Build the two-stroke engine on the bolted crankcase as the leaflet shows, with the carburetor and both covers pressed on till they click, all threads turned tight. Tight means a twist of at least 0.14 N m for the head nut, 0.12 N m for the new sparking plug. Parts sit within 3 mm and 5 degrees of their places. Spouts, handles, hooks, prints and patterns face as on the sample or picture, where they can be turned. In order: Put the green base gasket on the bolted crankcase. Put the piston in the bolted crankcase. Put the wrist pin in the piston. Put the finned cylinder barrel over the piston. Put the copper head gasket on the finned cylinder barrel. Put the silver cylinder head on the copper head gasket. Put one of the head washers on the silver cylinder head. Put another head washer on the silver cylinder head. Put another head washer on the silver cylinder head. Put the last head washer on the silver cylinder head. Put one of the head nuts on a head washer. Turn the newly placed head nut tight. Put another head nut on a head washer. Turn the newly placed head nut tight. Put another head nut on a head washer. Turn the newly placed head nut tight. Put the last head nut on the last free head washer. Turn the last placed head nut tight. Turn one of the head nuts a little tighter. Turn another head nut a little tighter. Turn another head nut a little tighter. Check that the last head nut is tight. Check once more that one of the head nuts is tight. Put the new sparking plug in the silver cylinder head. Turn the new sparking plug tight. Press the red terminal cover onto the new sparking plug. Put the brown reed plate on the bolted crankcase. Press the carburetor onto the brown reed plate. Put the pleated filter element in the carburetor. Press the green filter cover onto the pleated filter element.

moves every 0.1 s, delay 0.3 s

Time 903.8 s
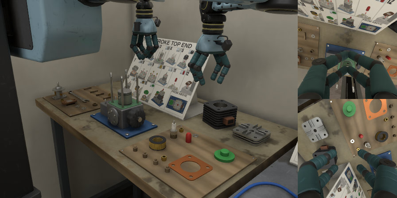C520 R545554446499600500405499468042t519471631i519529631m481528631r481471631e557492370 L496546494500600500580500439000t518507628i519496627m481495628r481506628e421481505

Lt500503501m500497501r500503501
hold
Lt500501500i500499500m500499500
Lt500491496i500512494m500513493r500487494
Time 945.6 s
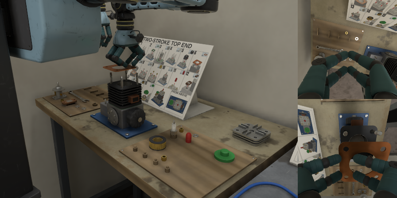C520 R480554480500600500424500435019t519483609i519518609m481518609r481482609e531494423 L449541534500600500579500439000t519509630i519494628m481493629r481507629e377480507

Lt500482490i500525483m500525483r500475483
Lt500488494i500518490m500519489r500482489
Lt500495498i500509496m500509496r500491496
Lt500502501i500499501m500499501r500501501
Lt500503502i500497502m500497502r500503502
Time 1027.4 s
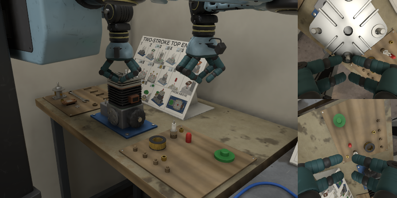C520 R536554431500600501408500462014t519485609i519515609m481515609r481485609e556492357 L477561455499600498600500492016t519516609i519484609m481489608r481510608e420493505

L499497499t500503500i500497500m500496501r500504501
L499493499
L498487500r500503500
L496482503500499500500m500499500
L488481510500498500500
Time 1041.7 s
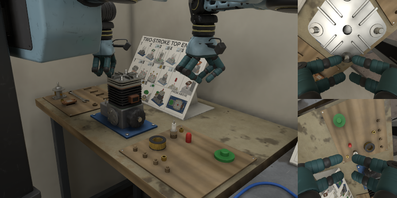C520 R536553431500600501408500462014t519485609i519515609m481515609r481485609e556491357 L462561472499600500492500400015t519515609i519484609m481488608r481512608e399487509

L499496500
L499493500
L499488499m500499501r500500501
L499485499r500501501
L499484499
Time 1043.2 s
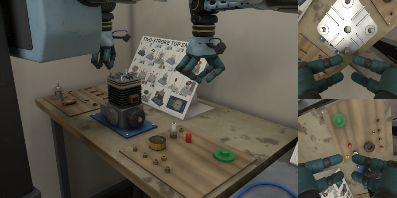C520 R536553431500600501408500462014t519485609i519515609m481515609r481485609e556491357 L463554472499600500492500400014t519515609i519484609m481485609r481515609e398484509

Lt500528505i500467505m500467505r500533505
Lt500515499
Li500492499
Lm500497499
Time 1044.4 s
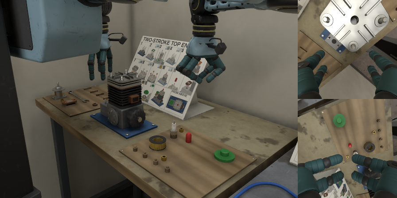C520 R536554431500600501408500462014t519485609i519515609m481515609r481485609e556491357 L457557477499600500492500400086t519550631i519447631m481448631r481553631e393485509

L460524533500463503500t500488500i500512500m500511500r500489500
L466520528500457504500t500488500i500512500m500512500r500488500
L471518525499454504500t500488500i500512500m500512500r500488500
L473516522499453503500t500493500i500512500m500512500r500488500
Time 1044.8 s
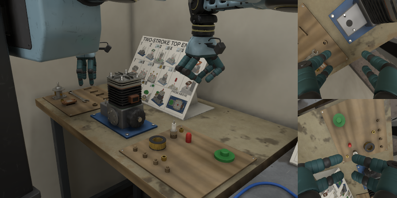C520 R536553431500600501408500462014t519485609i519515609m481515609r481485609e556491357 L441567490498600500513500401057t519535631i519461631m481461631r481539631e373488506

L475515521499452503500t500495500i500512500m500512500r500488500
L475514520498452503500t500497500i500506500m500506500r500494500
L476514520498452502500t500499500
L475515521498452502500t500495499i500506498m500506498r500494498
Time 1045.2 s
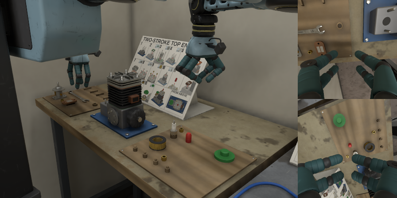C520 R536553431500600501408500462014t519485609i519515609m481515609r481485609e556491357 L431573499495600496563500422031t519522631i519475631m481474631r481526631e364490502

L475515521498453501500t500499500i500501500m500501500r500499500
L473516522497453501500t500497499i500506498m500506498r500494498
L471517523497454500500t500501500i500499500m500500501r500500501
L469518525498458500500
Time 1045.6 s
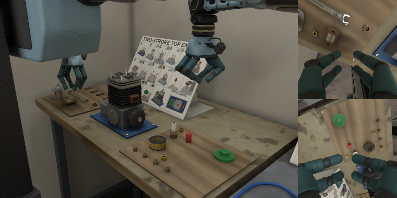C520 R536553431500600501408500462014t519485609i519515609m481515609r481485609e556491357 L423579506497599490595500469021t519518631i519481631m481481631r481519631e357491498

L469518526498464500500i500498501m500498501
L473515523499475500500r500501500
L479512518500485500500
L487507510500493500500
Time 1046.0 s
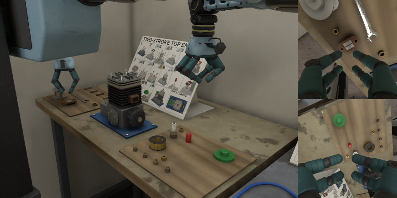C520 R536553431500600501408500462014t519485609i519515609m481515609r481485609e556491357 L413585514503599486598500522020t519518631i519482630m481482631r481519631e352492494

hold
hold
hold
hold
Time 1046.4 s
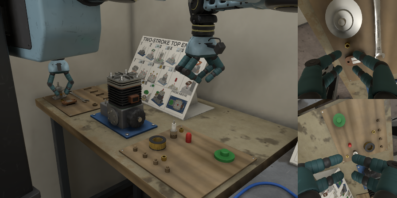C520 R536553431500600501408500462014t519485609i519515609m481515609r481485609e556491357 L406589520506599486592500539021t519519631i519481631m481481631r481519631e350492492

hold
hold
L501499498
hold
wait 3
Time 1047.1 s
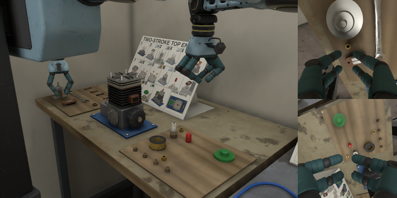C520 R536553431500600501408500462014t519485609i519515609m481515609r481485609e556491357 L406589520506599486592500539021t519519631i519481631m481481631r481519631e350492492

L500500500497499499500
L500501501493497497500
L499502502487494494500
L499505503482492492500
L498510503480491490500e518507513
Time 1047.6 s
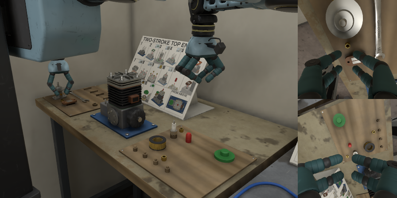C520 R536553431500600501408500462014t519485609i519515609m481515609r481485609e556491357 L407589520506598484592501540021t519519631i519481631m481481631r481519631e350492493

L499514504481492489500
L500515503487494492500
L500514501
L500510499
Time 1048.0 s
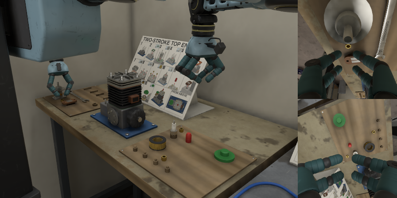C520 R536553431500600501408500462014t519485609i519515609m481515609r481485609e556491357 L406591521518592465588501548021t519519631i519481631m481481631r481519631e354494495

L499506498
L500503498
hold
hold
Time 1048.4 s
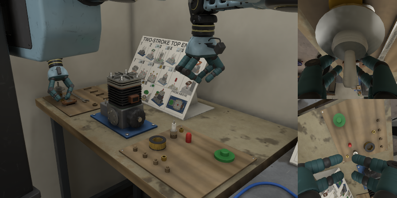C520 R536553431500600501408500462014t519485609i519515609m481515609r481485609e556491357 L407596521524587458586501551022t519519631i519481631m481481631r481519631e359497498

Lt500496501i500505500m500506500r500495500
hold
Lt500496500m500506500r500495500
Lt500494500i500505500m500506500r500495500
Lt500494500i500505500m500506500r500495500
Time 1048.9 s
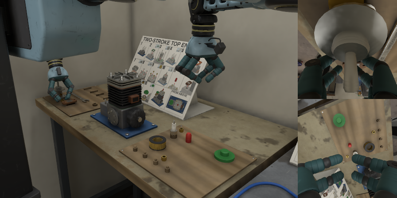C520 R536553431500600501408500462014t519485609i519515609m481515609r481485609e556491357 L407596521524588458586501551021t519518631i519481631m481482631r481518631e359497498

Li500505500m500506500r500495500
Lt500500499i500500499m500506500r500495500
Lr500495500
Li500500499r500495500
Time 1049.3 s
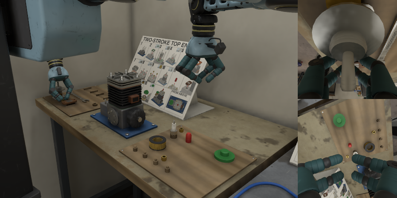C520 R536553431500600501408500462014t519485609i519515609m481515609r481485609e556491357 L407596521524588459586500551010t518514632i519487631m481489631r481512631e359497498

Lt500495499i500505499m500505498r500496498
Lt501491497i500511496m500511494r500491495
Lt501488496i500517494m500516491r500486492
Li500517493m500516491r500486492
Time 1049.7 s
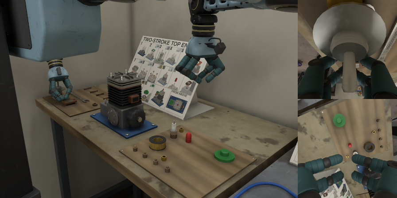C520 R536553431500600501408500462014t519485609i519515609m481515609r481485609e556491357 L407596521524588458586500551011t518514631i519487631m481494632r481508632e359497498

Lt500490496i500517493m500515492
hold
hold
L499498499
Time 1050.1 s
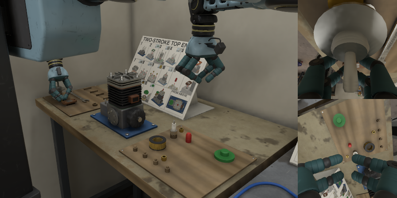C520 R536553431500600501408500462014t519485609i519515609m481515609r481485609e556491357 L407596521524588458586501551007t519512631i519488631m481496631r481507630e359497498

L499494499
L500487499t500491497i500515494m500512494r500489495
L501481498t500495498i500510496m500508496r500493497
L505477496500499500500t500496499i500508497m500506497r500495498
L511474492500497500500
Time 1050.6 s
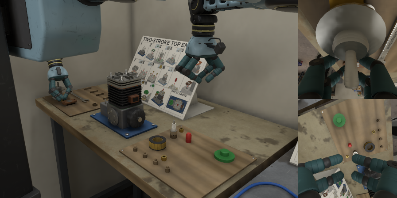C520 R536553431500600501408500462014t519485609i519515609m481515609r481485609e556491357 L406595521524588458586501551007t519512631i519488631m481496631r481507630e359497498

L525472484500494500500
L538470475500491500500
L547468470500487499500t500493497i501509496m500508496r500493496
L552467467500485499500t500492497i501511496m500510495r500491496
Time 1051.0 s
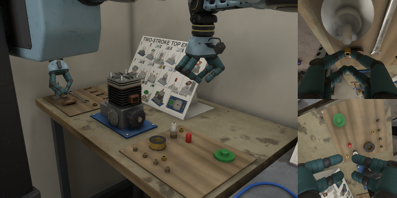C520 R536553431500600501408500462014t519485609i519515609m481515609r481485609e556491357 L409588520525588459585501553008t519513631i519488631m481495631r481507630e355494496

L552466466499483499500t500491497i501513495m500511495r500489495
L553465466499481499500t500491497i501515494m500512494r500488495
L552464466499480499500t500490496i501516493m500514493r500486494
L551464466499479499500i501517492m500515492r500486493
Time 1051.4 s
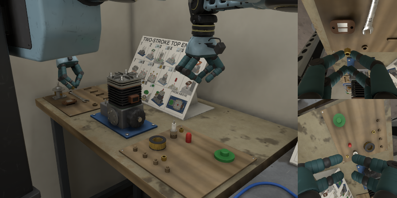C520 R536553431500600501408500462014t519485609i519515609m481515609r481485609e556491357 L425577511531588464576500565008t519512631i519488631m481496631r481507630e352491494

L551464466499479499500i501517492e513494511
L551464466499479499500i501517492
L551464467500479499500i501517492
L552465466500479500500t500491497i501514494m500512494r500488495
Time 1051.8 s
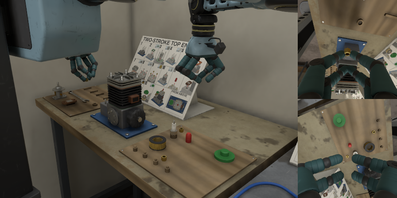C520 R536553431500600501408500462014t519485609i519515609m481515609r481485609e556491357 L443565500538588472559500581007t519512631i519488631m481496630r481507630e353490495

L553467466499479500500t500492497i501513495m500511495r500490495
L554470465499480499500i501514494m500512494r500488495e553488523
L555474464499482499500t500490496i501516493m500514493r500487493e563486521
L556480463500484499500t500489495i501517492m500515492r500486493e570488517
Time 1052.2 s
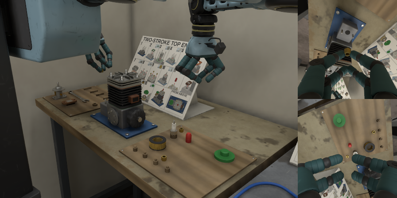C520 R536553431500600501408500462014t519485609i519515609m481515609r481485609e556491357 L462553489544588483537500593008t519512631i519488631m481496631r481507630e361488500

L554490465500486499500i501517492e571493511
L549500468499489499500i501517492e568498504
L537506476499492499500t500490496i501517492e552502500
L524508484499495499500i501517492
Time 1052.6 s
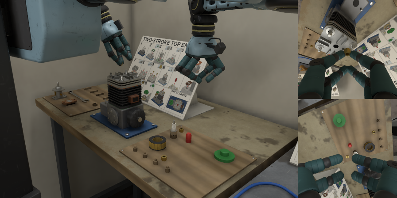C520 R536553431500600501408500462014t519485609i519515609m481515609r481485609e556491357 L481545478547588492517500598007t519512631i519488631m481496631r481507630e382483508

L511507492500497499500i501517492
Li501517492
Lt500493498i501512495m500510495r500491496
Lt500496499i502508497m500506497r500495498
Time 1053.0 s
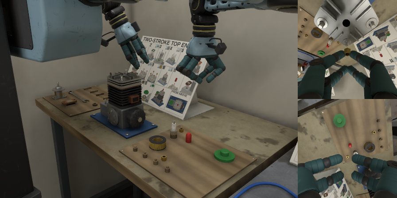C520 R536554431500600501408500462014t519485609i519515609m481515609r481485609e556491357 L494546470548588495509501600007t519512631i519488631m481496631r481507630e401483509

Li502508497
Li502508497
Li502508497
Li502508497
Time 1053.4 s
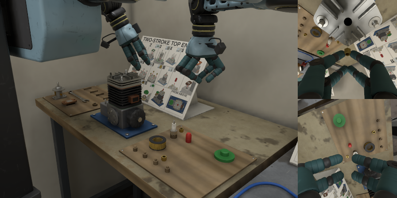C520 R536553431500600501408500462014t519485609i519515609m481515609r481485609e556491357 L494547470548588496508500600008t519513631i519488631m481495631r481507631e403484509

L498500500i502508497
L497500500i502508497
Li502508497
Li502508497
Li502508497
Li502508497
L499499500i502508497
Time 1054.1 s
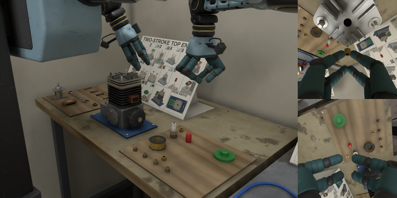C520 R536553431500600501408500462014t519485609i519515609m481515609r481485609e556491357 L494547470548588496508500600008t519513631i519488631m481495631r481507631e402484509

L499500500i502508497
L498501500i502508497
L497503500i502508497
L497505500i502508497
L498506500i502508497
L498507499i502508497
L498507499i502508497
L498507499i502508497
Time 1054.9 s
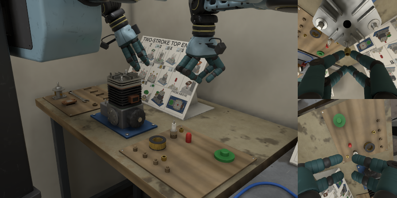C520 R536553431500600501408500462014t519485609i519515609m481515609r481485609e556491357 L494548470548588496508500600008t519513631i519488631m481495631r481507631e402484509

L499506499i502508497
L499505499i503508497
L499504500i503508497
L499503500i503508497
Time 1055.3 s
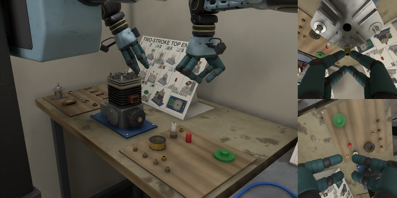C520 R536553431500600501408500462014t519485609i519515609m481515609r481485609e556491357 L494551470548588496508500600008t519513631i519488631m481495631r481507631e402486509

L499503500t500494497i503510496m500508496r500493496
L499499500t500492497i503512495m500511495r500490495
L499499500i503512495
Li503512495m500510495
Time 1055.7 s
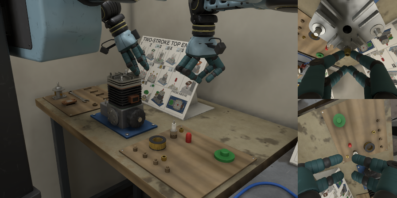C520 R536553431500600501408500462014t519485609i519515609m481515609r481485609e556491357 L494552470548588496508500600008t518512631i519488631m481495631r481507631e402487509

Li503512495
Li503512495
Li503512495
L499500499500502500500t500494498i503510496m500508496r500493497
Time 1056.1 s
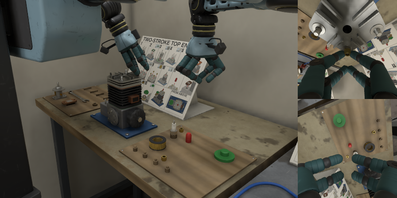C520 R536553431500600501408500462014t519485609i519515609m481515609r481485609e556491357 L494552470548588496508500600008t518512631i519488631m481496631r481507630e402487509

L499500499500507500500i503510496
L499500499500514499500i503510496r500492497
L498500498500523499500i503510496
L498500497500530500500t500493497i503511495m500509495r500491496
L498500497500535500500t500491497i503513495m500511495r500489495
L497500497500539500500t500490496i503515493m500513493r500487493
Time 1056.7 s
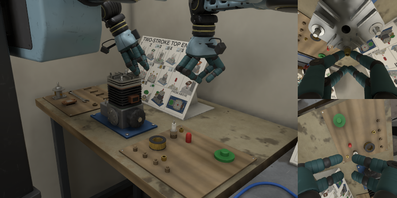C520 R536553431500600501408500462014t519485609i519515609m481515609r481485609e556491357 L494552470548588493515500599008t518512631i519488631m481495631r481507630e402486509

L497499497500541499500t500489495i503517492m500515492r500485492
L496499497500542499500t500488494i503520490m500517490r500483491
L496499497500542499500t500487494i503522489m500519489r500482490
L496499497500542499500i503521489
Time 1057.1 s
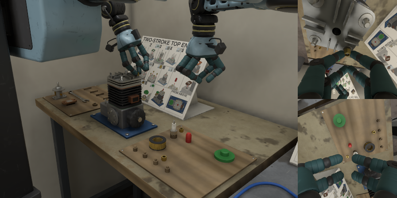C520 R536554431500600501408500462014t519485609i519515609m481515609r481485609e556491357 L493552469541588475551501586008t518512631i519488631m481496630r481507630e401487509

L495499498500542499500i503521489
L495499498500542499500i503521489
L495499499500542500500i503521489
L495499499500542500500i503521489
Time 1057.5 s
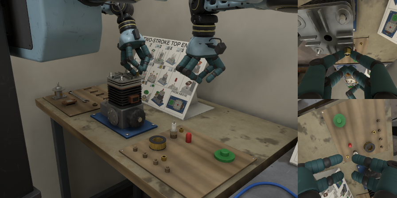C520 R536554431500600501408500462014t519485609i519515609m481515609r481485609e556491357 L492552467524588459586500551007t518512630i519488631m481496630r481507630e405490509

L495499500500541500500i503521489
L495499500500541499500i503521489
L495499501500541499500i503521489e532497487
L495499501500542500500i503521489
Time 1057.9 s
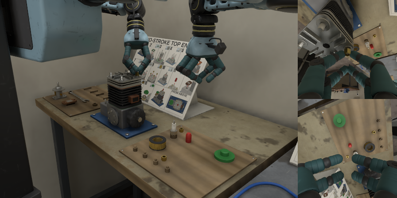C520 R536553431500600501408500462014t519485609i519515609m481515609r481485609e556491357 L490552467502587452600501504007t518512631i519488631m481496630r481507630e414492507

L495499502501542500500i503521489
L496499502501542500500i503521489
L496499502500541499500i503521489
L496499503500541500500i503521489
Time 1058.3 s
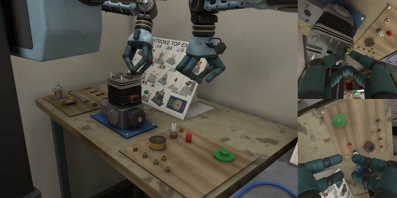C520 R536553431500600501408500462014t519485609i519515609m481515609r481485609e556491357 L488552467479587456590500457007t518512631i519488631m481496630r481507630e425492503

L497499503500541500500i503521489
L497499503501542500500i503521489
L498499503500542499500i503521489e519487486
L498499503500541500500i503521489
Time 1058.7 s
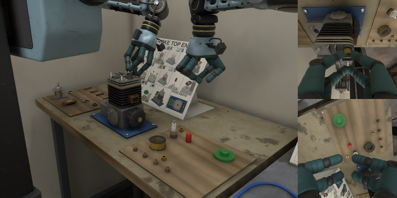C520 R536554431500600501408500462014t519485609i519515609m481515609r481485609e556491357 L487552468461587471559500419007t518512631i519488631m481496630r481507630e434491497

L499499503500538500500i503521489e513485489
L499499503500533500500i503521489e510482490
L499499502500526499500i503521489
L499499501500519499500i503521489e505488495
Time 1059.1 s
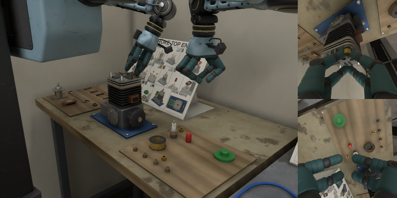C520 R536554431500600501408500462014t519485609i519515609m481515609r481485609e556491357 L486552470452587494513500401007t518512631i519488631m481496630r481507630e440488493

L499499501i503521489
Li503521489
L499499500500501500500i504521489
Li504521489
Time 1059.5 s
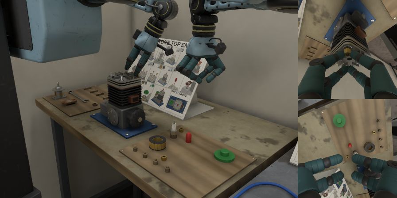C520 R536553431500600501408500462014t519485609i519515609m481515609r481485609e556491357 L486552471453587510479500402007t518512631i519488631m481496630r481507630e443483490

Li504521489
Lt500489495i503518491m500516491r500484492
Lt500495498i501508497m500507497r500493497
L499498500t500501500i500499500m500499500r500501500
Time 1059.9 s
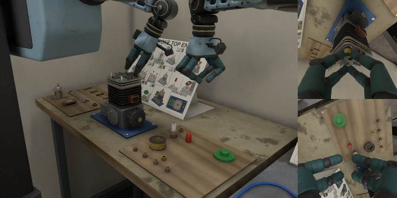C520 R536554431500600501408500462014t519485609i519515609m481515609r481485609e556491357 L487552471453587512475500403007t518512631i519488631m481496630r481507630e443482490

L498497499500493500500t500503500i500497500m500497500r500503500
L498497498500483499500t500504500i500495500m500496500r500505500
L498497497500468499500t500505500i500494500m500490500r500507500
L498498496500455498500t500502500i500497500m500490500r500507500
L499499495500444498500
Re500500502 L499500495501436497500m500496500e473502522
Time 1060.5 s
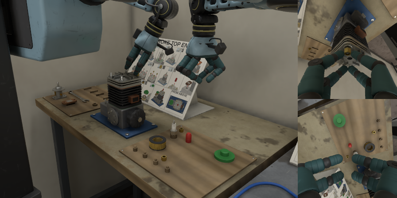C520 R536554431500600501408500462014t519485609i519515609m481515609r481485609e556491357 L487551471452587509482500402013t518515631i519485631m481493631r481510630e443482490

L500500495502431496500
L501500494503429496500r500501500
L503500495505428496500
L504499496505428497500
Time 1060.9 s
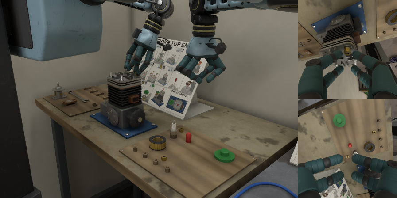C520 R536554431500600501408500462014t519485609i519515609m481515609r481485609e556491357 L487551469458589481541500409019t518517631i519482631m481484631r481516630e437484495

L505499497506428498500e465483514
L506500498505429500500
L506500500505429501500
L506500502504429502500
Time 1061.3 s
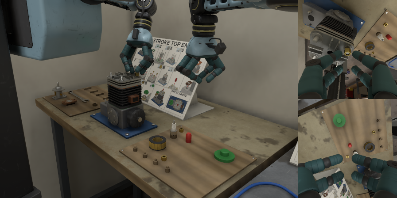C520 R536554431500600501408500462014t519485609i519515609m481515609r481485609e556490357 L489552467488592463596501471019t518517631i519482631m481483631r481517630e423482504

L505500503502432502500
L504502504501437501500
L502502503500448501500
L501502503500459500500e508479491
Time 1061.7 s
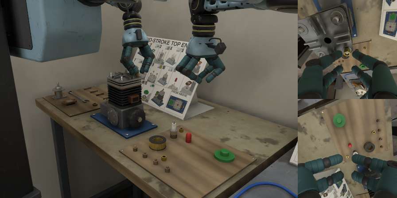C520 R536553431500600501408500462014t519485609i519515609m481515609r481485609e556491357 L492552467517595472585500552019t518517631i519482631m481483631r481517630e415474506

L500501502500474500500
hold
hold
hold
